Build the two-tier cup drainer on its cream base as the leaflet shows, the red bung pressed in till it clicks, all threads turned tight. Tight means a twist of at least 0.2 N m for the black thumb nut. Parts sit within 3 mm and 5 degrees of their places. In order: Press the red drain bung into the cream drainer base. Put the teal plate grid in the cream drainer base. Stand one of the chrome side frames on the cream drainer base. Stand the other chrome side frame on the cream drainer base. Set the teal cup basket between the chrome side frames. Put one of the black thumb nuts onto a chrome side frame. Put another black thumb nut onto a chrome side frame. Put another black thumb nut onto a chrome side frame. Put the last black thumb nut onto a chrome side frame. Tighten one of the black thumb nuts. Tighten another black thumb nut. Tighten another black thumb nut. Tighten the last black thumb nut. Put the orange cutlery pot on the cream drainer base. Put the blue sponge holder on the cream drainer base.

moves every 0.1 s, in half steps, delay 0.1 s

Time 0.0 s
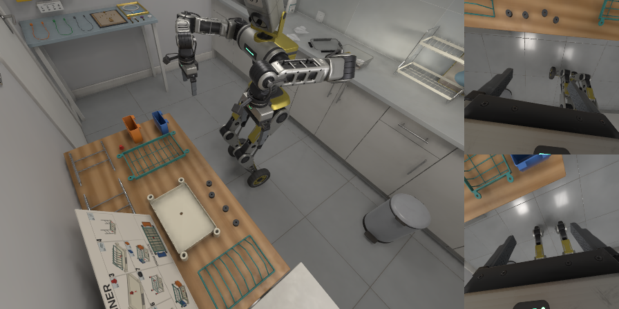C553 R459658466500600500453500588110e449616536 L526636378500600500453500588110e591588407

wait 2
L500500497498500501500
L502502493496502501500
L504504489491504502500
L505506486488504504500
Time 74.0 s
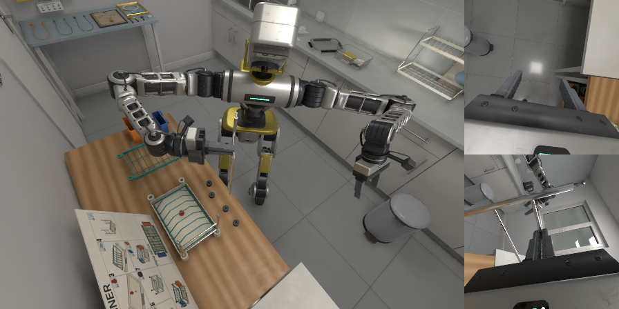C553 R509620343600500495500400500005e413617405 L622653332522591464415500448076e659621401

R498498500500500500500
hold
R500500500
B500500503
B500500511
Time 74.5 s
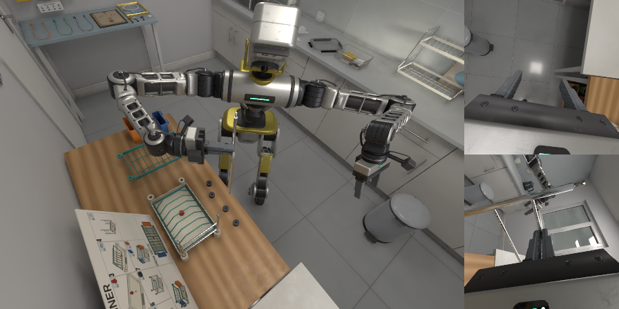C553 R509620343600500495500400500005e413617405 L622653332522591464415500448076e659621401

B500500523
R502500500 B500500535
L502500502 B500500547
B500500556
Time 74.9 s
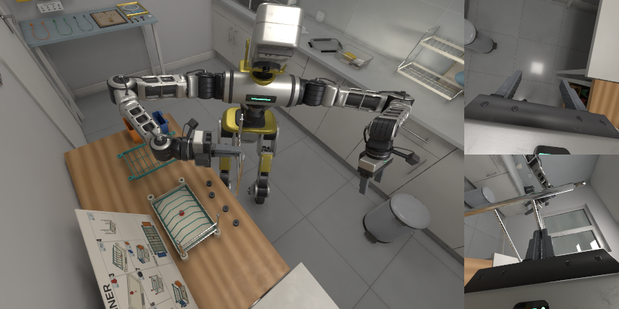C553 R516620342600500501500400500005e416617397 L629652338524591466418500442076e662621409

R502498500 L502500502 B500500563
B500500569
B500500574
B500500576
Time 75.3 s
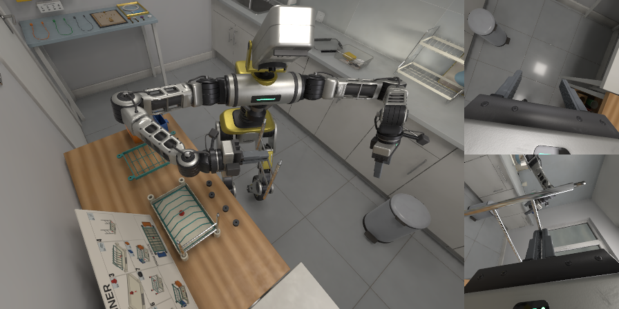C553 R536620340598500520500400500005e427617375 L647653358530591471431500428076e666621434

B500500575
R500500500 B500500573
B500500569
B500500562
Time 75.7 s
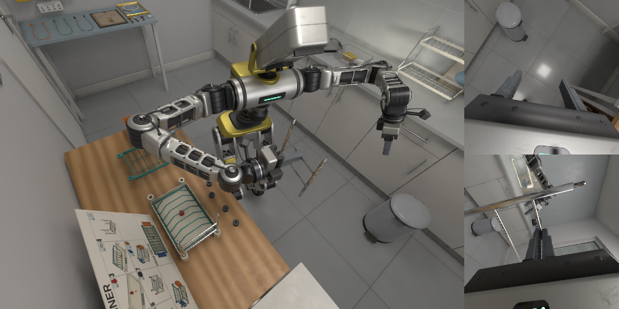C553 R560620343591500542500400500005e446617352 L664653386536591479449500414076e665621464

B500500554
B500500545
B500500534
R498500499 L499500497 B500500522
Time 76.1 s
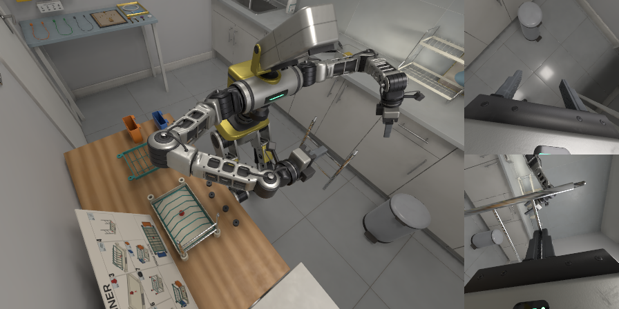C553 R577620348582500557500400500005e463617338 L673653408539591485464500407076e660621486

B500500510
R497500498 L499500497 B506500502
B518500499
B533500499
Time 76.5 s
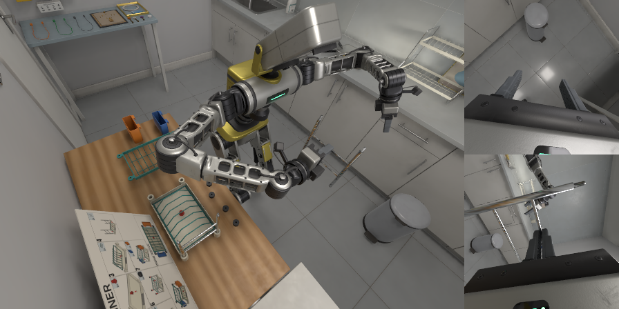C553 R581619349580500560500400500005e468617335 L674652413540591487468500405076e659621490

B546500500
B554500500
B557500500
B556500500
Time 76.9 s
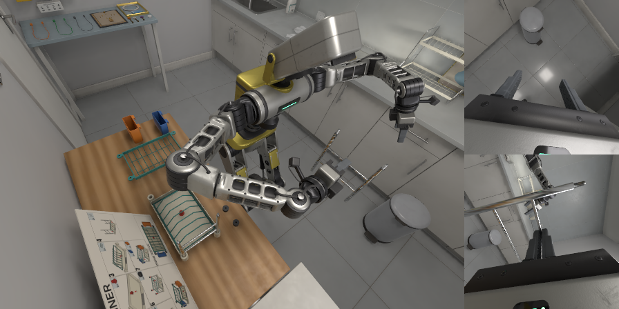C553 R592620334580500560500400500005e478617320 L685653398540591487468500405076e670621475

B550500500
B540500500
R498498503 B527500500
B512500499
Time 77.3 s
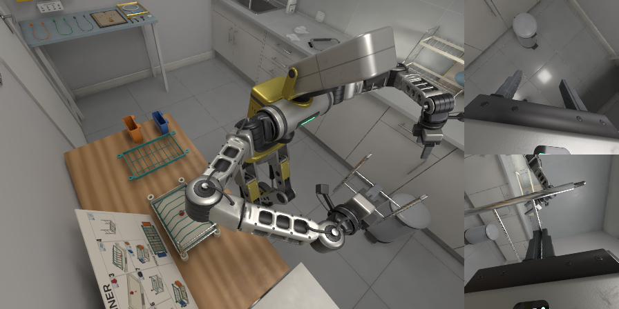C553 R605620316580500560501400500005e492617302 L699653380540591487468500405076e683621457

B501500497
B498500492
B499500485
B500500478
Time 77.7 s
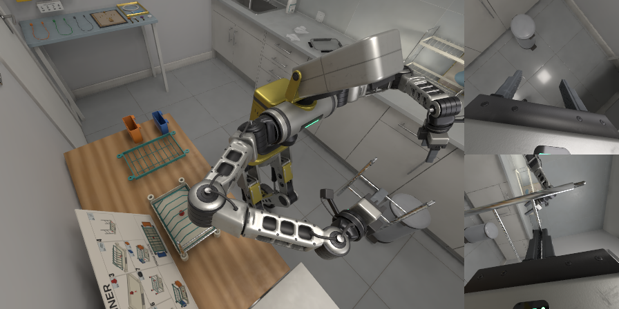C553 R606619314580500559500400500005e492617301 L700652377540591486467500406076e686621453

L499500497 B501500472
B501500465
R498500499 B500500459
B500500453
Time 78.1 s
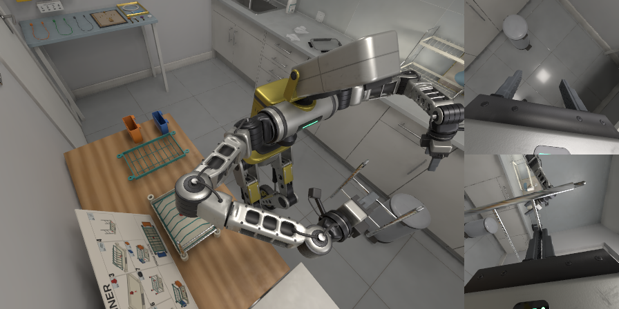C553 R598620310585500552500400500005e483617307 L697653365538591483459500409076e689621442

B500500448
B500500442
B500500437
L498500499 B500500433
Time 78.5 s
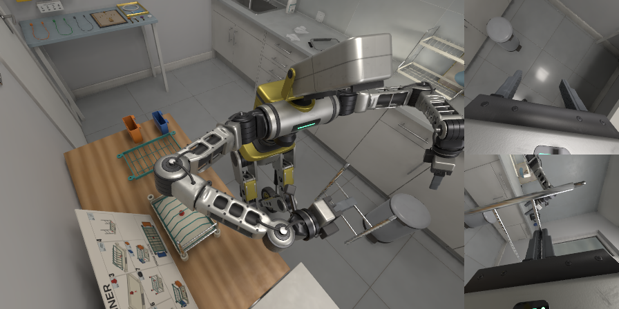C553 R581620306592500538500400500005e468617321 L688653344535591477445500416076e693621422

B500500430
B500500427
B500500423
B500500420
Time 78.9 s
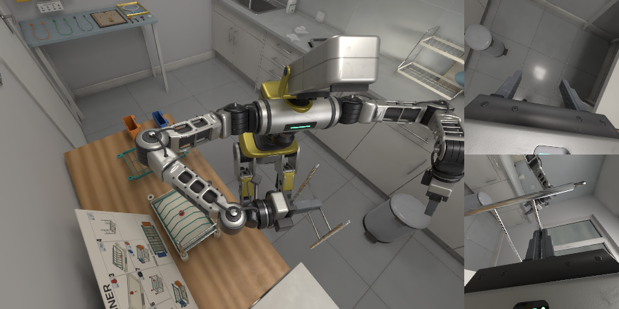C553 R559620304598500518500400500005e451617343 L671653319530591470429500430076e692621394

B500500419
B500500418
B500500417
B500500417
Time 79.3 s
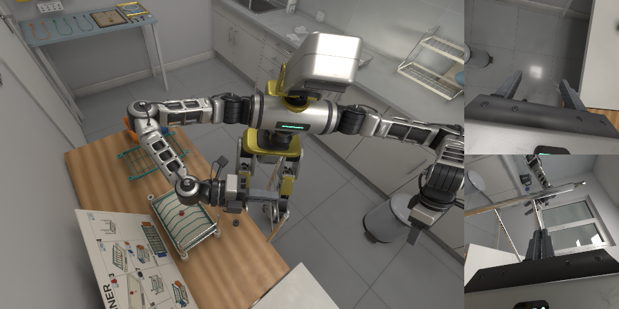C553 R530620310599500489500400500005e436617381 L641653292520591463412500452076e681621354

B500500417
B500500418
B500500420
B500500422
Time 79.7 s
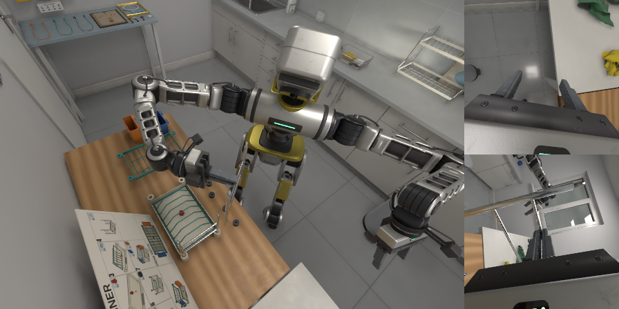C553 R508620319595500468500400500005e433617406 L613653277512591460404500473076e668621333

B500500425
B500500428
B500500432
B500500436
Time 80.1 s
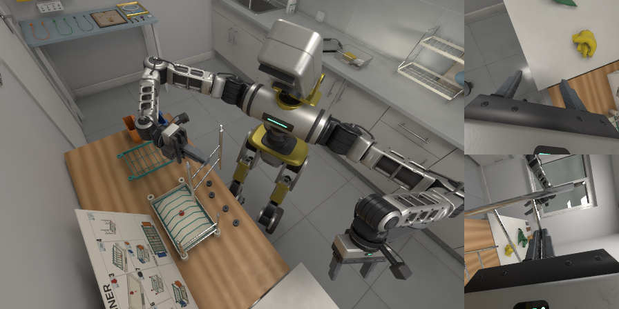C553 R489620334585500447500400500005e436617435 L581653269502591458400500496076e648621310

B500500440
B500500445
B500500450
B500500456
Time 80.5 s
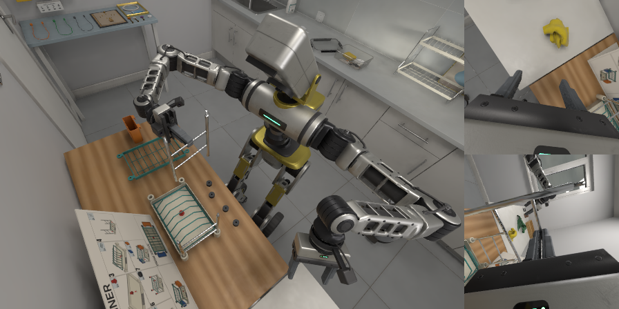C553 R476620349573500432500400500005e443617459 L555653268494591459401500515076e628621296

B500500462
L501500498 B500500469
B500500475
L503500500 B500500482
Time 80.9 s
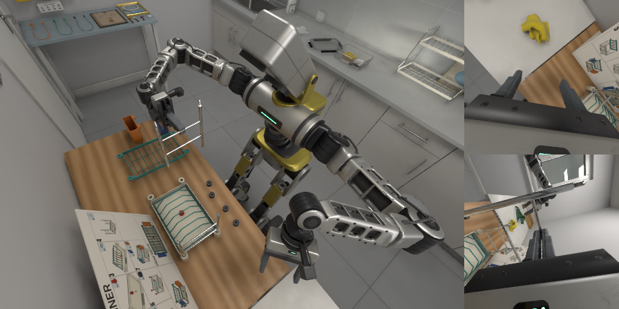C553 R470620360564500424500400500005e450617473 L538653270489591460404500527076e614621289

B500500488
R501498498
hold
R501500498
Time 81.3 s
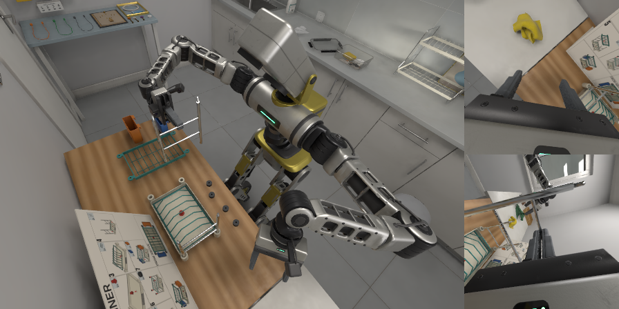C553 R468620364561500421500400500005e452617477 L533653271488591460405500530076e610621287

hold
hold
hold
R497506498
R492516497
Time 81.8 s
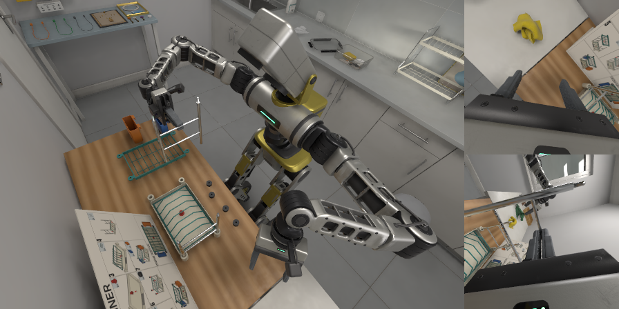C553 R468620363562500421500400500005e452617477 L533653271488591460405500530076e610621287

R484532494
R476548489
R468562486
R467570485
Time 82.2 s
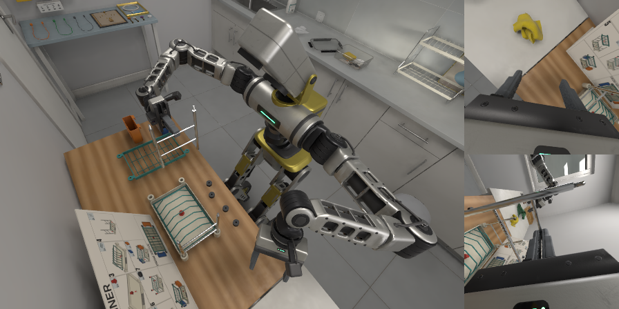C553 R464628361562500421500400500005e451620474 L533653271488591460405500530076e610621287

R467572485500502500500
R467570485e488520471
R466570487
R465570484
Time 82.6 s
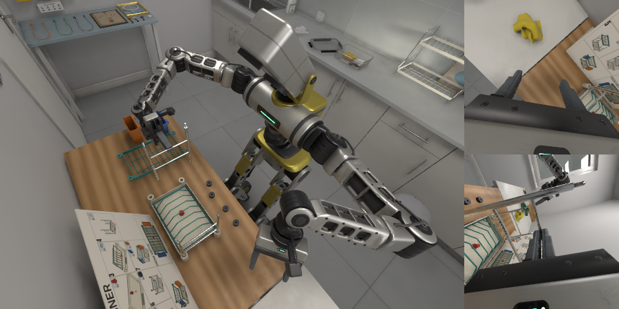C553 R456644358561500421500400500005e448625468 L533653271488591460405500530076e610621287

R465572484
R467572485
R468564486
R473554489
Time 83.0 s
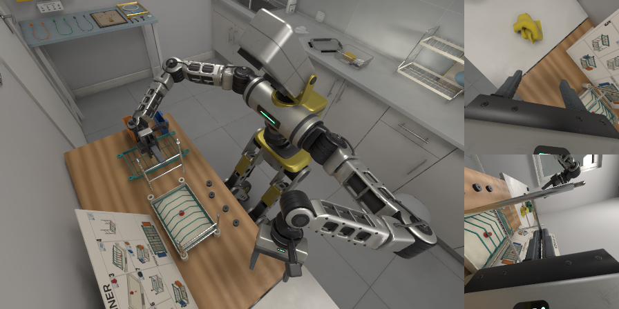C553 R449660355561500421500400500005e446632460 L533653271488591460405500530076e610621287

R483536493
R491520496
R495508497
hold
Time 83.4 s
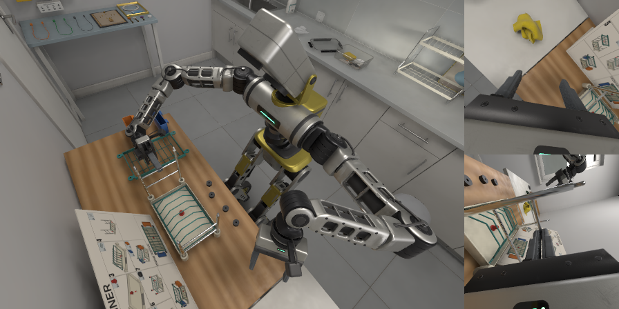C553 R445667354561500421500400500005e445637454 L533653271488591460405500530076e610621287

hold
hold
R502504501
R501508503e499498497
R502514504e499502497
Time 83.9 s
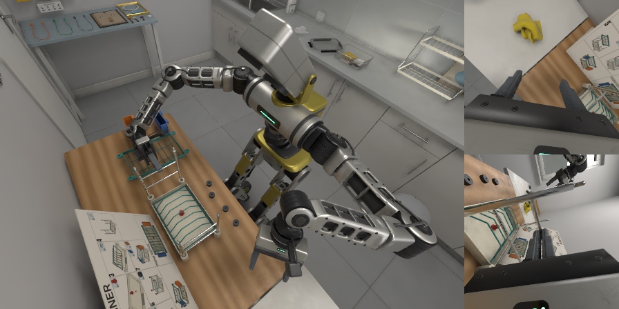C553 R445668354561500421500400500005e445637454 L533653271488591460405500530076e610621287

R502518504499500502500e502506501
R501524503e501512496
R499524502e499512490
R500524500
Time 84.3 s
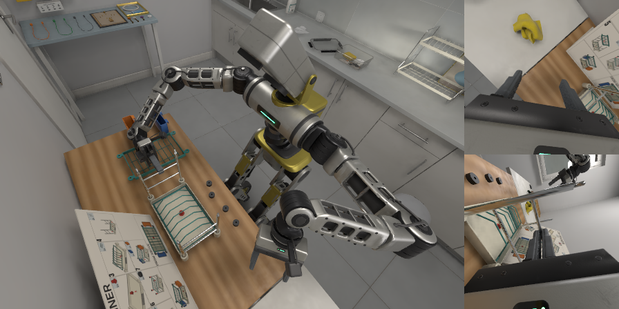C553 R445672354561500421501400500005e445639453 L533653271488591460405500530076e610621287

R502524501
R500524500
R500524500
R500518500
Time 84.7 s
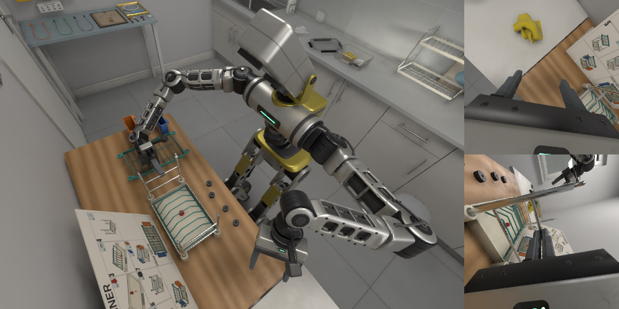C553 R446678355561500421501400500005e445642452 L533653271488591460405500530076e610621287

R500510500
R501504498
hold
R500502500
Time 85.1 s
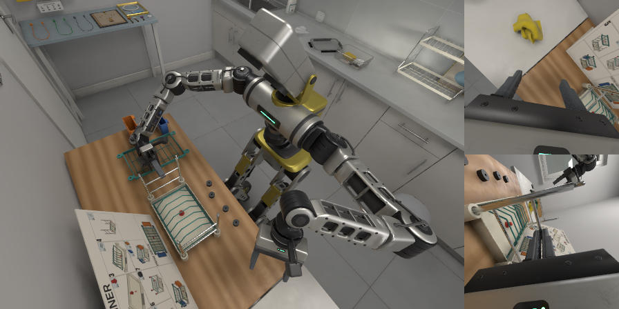C553 R446679354561500421501400500005e445643451 L533653271488591460405500530076e610621287

hold
R500502500500500500525
hold
R502502501
hold
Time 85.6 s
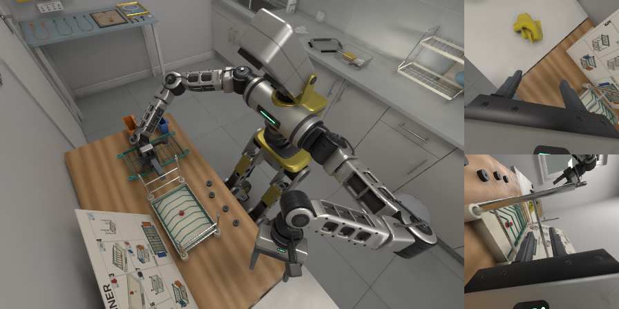C553 R446680354561500421500400500030e445643451 L533653271488591460405500530076e610621287

R499500502
R494500506
R489498512
R483498522499500504500
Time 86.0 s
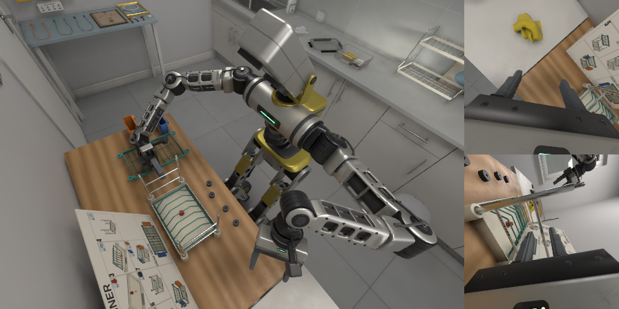C553 R445680355561500421500400500030e445643451 L533653271488591460405500530076e610621287

R477500531498500511500
R474502536496500521500
R476506537493498532500
R479508534492494545500
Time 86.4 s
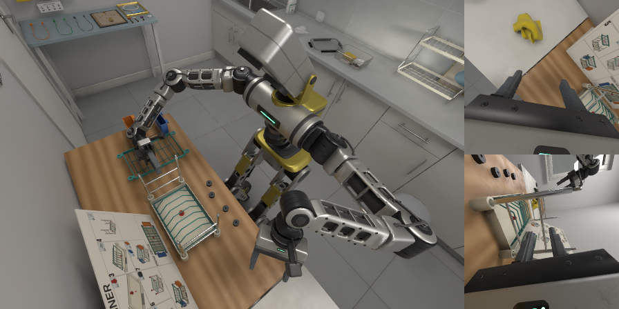C553 R440680362561506421512401502030e446642455 L533653271488591460405500530076e610621287

R483510529491492554500e499476519
R484510528488490557500e501474520
R484512531488488557500e501476520
R483512529489486555500
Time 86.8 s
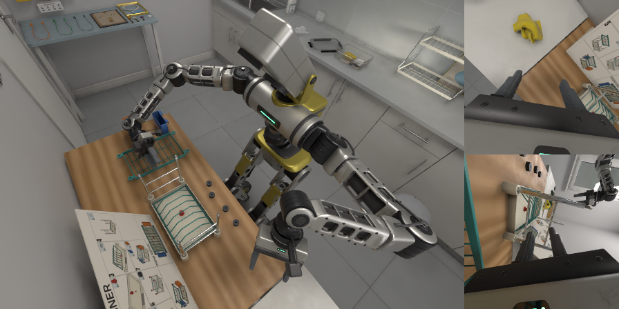C553 R436683370559526424555417513030e446636461 L533653271488591460405500530076e610621287

R484512531491482557500
R483510529491480557500
R483510529492478555500
R483510532493474553500
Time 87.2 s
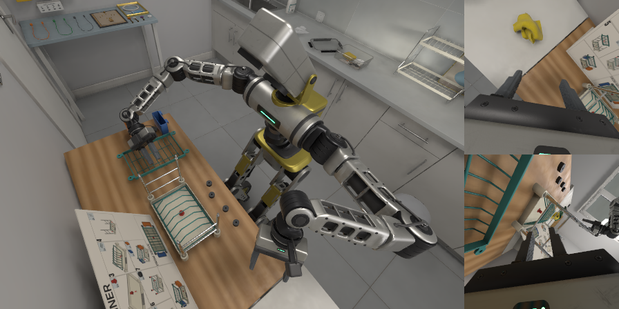C553 R432685376555544429579444526030e447633464 L533653271488591460405500530076e610621287

R482510534492470555500
R481512533493468553500
R481510533495466554500
R481510536496462553500
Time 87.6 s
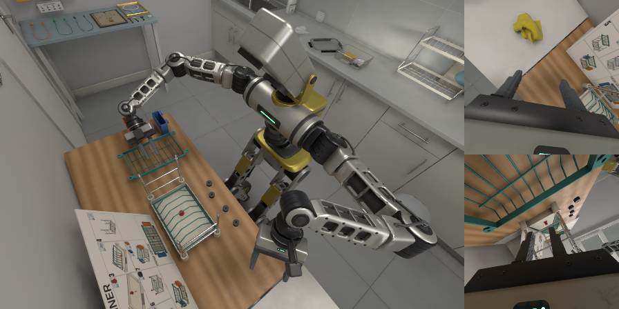C553 R428687383548562438586481548030e447631467 L533653271488591460405500530076e610621287

R478510536497460551500e505480511
R481510536499458548500
R481510536501456546500
R479510534502454544500
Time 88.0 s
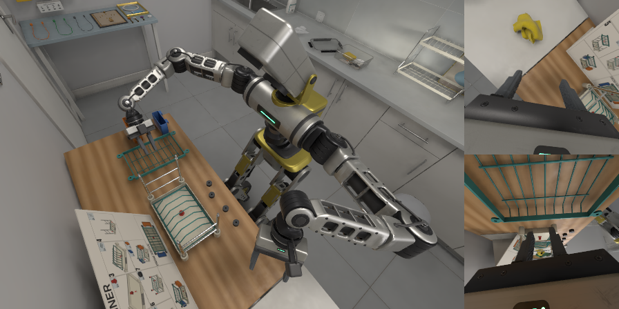C553 R424689391539578451568513573030e448627470 L533653271488591460405500530076e610621287

R479508534503452543500
R479508534505452539500
R482508534507452536500
R481506533508452534500
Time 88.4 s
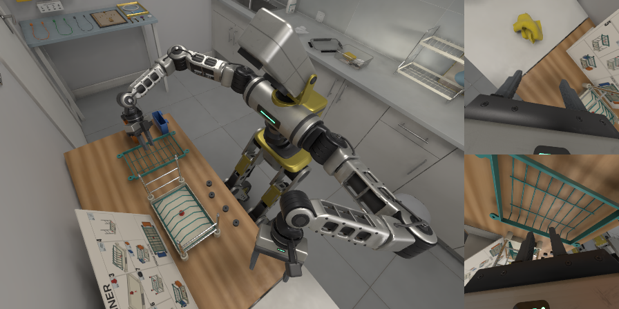C553 R419691399527590465531527591030e449625472 L533653271488591460405500530076e610621287

R481506533511452531500
R482508534512450529500e499486497
R482506534513448528500
R479506534515448524500
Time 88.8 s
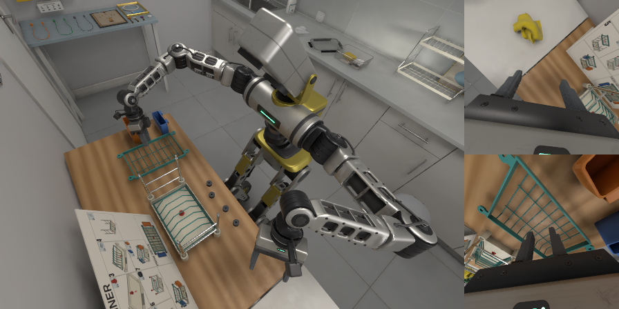C553 R415693406515597480488521597030e450623473 L533653271488591460405500530076e610621287

R479506534516450523500
R483506529516454520500
R486504524513460516500
R488502518511470509500
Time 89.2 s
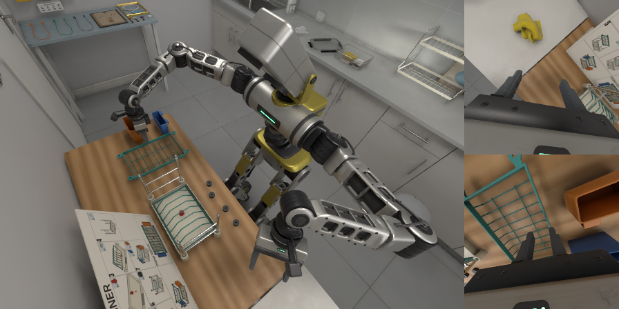C553 R411694413504600495451506587030e450622473 L533653271488591460405500530076e610621287

R494500513507482504500
R498500506503492502500
hold
hold
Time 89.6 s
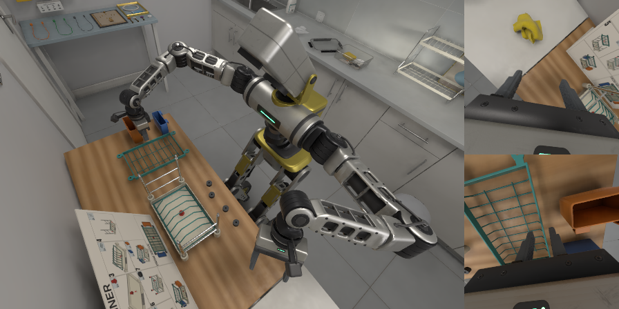C553 R410694415500600500441500580030e450622473 L533653271488591460405500530076e610621287

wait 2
R498508499500500500496
R498518499
R500528500
R500532500
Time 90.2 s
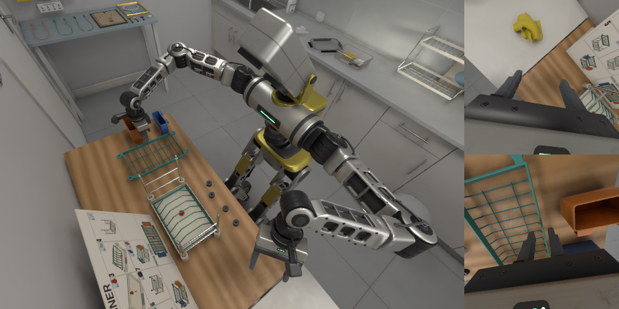C553 R410697415500600500441500580026e450623472 L533653271488591460405500530076e610621287

R500532500
R498530499501500503500
R500526500
R500520500
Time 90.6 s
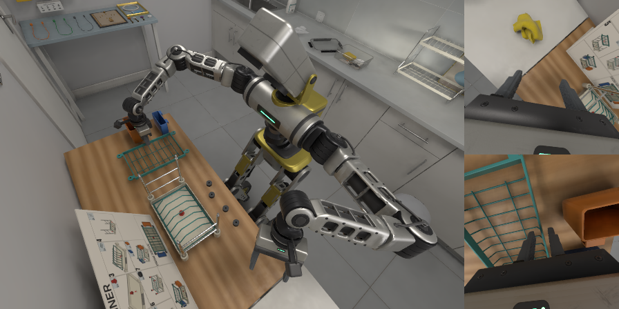C553 R410704415499600500441499580026e449625471 L533653271488591460405500530076e610621287

R500514500
R500510500
hold
hold
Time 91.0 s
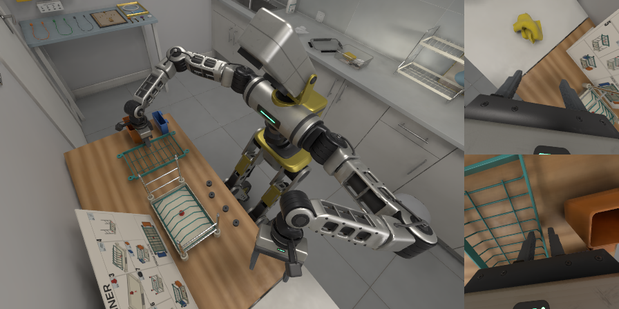C553 R410707415499600500441499580026e449626471 L533653271488591460405500530076e610621287

hold
R500500500500500500474
hold
hold
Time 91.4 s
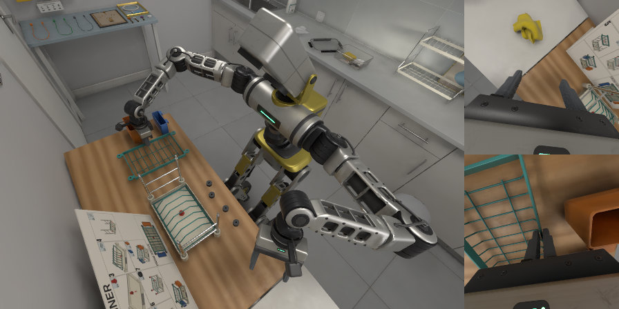C553 R410707415499600500441499581003e449626471 L533653271488591460405500530076e610621287

hold
R500496500
R500488500e502488501
R501474498500502500500
R503456495
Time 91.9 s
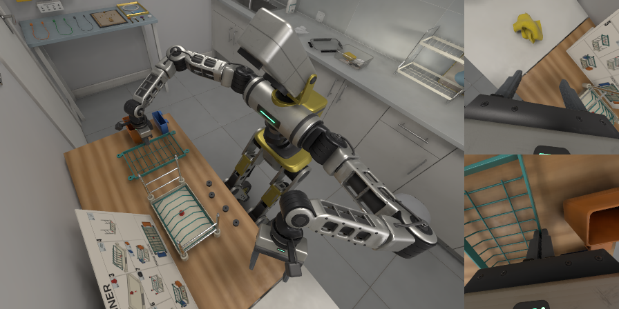C553 R410704415499600501441499581003e449624471 L533653271488591460405500530076e610621287

R508436491498506499500
R514420486498510499500
R518410481498512499500
R521404476498512499500
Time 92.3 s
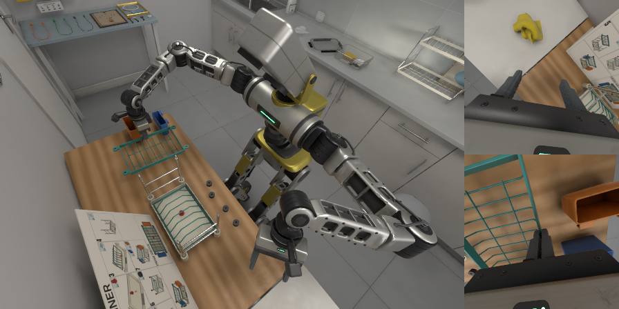C553 R412690413499600500445499584003e450621473 L533653271488591460405500530076e610621287

R525400473501514498500e506460494
R527400474501516498500e505458489
R526400472498516499500e504462486
R526402472498516499500e504466483
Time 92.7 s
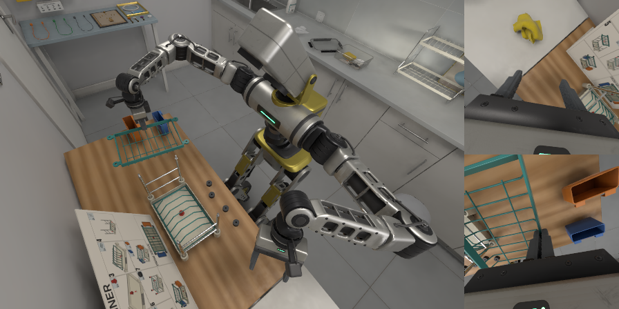C553 R418668407500600500455499589003e451613472 L533653271488591460405500530076e610621287

R530408469500518500500e504462479
R535420466500522500500e505460474
R540438457498526499500
R549458448498530499500
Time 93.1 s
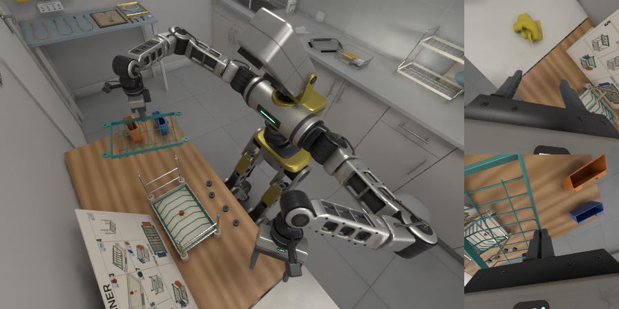C553 R425650400499600500470499595003e452605467 L533653271488591460405500530076e610620287

R554474440498532499500
R559488436498536499500
R562496436498538499500e505472453
R563498434498540499500e508470448
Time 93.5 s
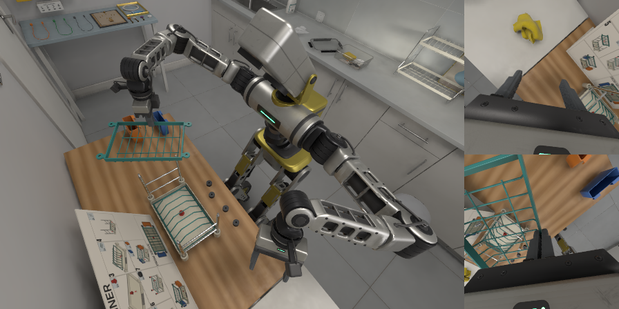C553 R437645387500600500496500600003e452599458 L533653271488591460405500530076e610621287

R564498432497540501500e511472445
R565500431497540501500
R564498432498540499500
R563498434498538499500
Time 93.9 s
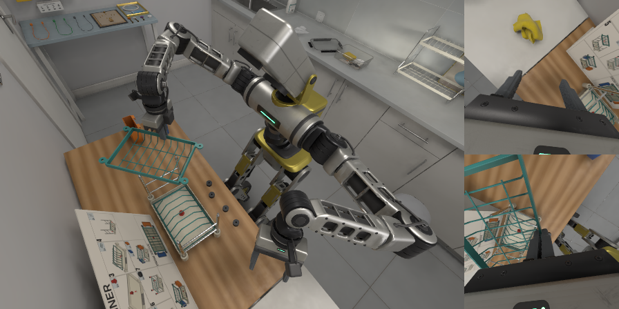C553 R451645372499600500527500596003e454593446 L533653271488591460405500530076e610621287

R562500436498538499500
R562498436498538499500e528478437
R559498436499538502500e533476436
R559500436499538502500e533482436
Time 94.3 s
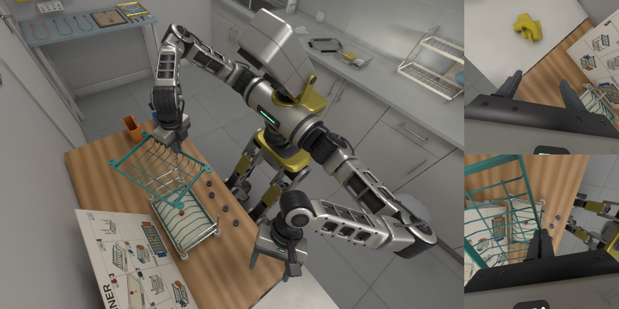C553 R465645358500600501554499584003e459588431 L533653271488591460405500530076e610621287

R557508440497536501500e531490439
R554520445497532501500e529498445
R544534455497526501500e523504451
R532544466498520499500
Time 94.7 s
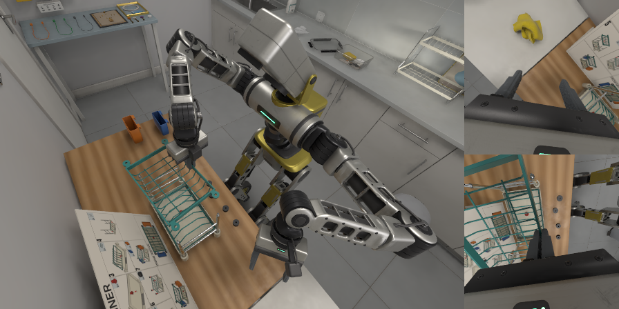C553 R477648345500600500574500567003e466586417 L533653271488591460405500530076e610621287

R520544477498512499500
R511534488499506502500
R505520496
hold
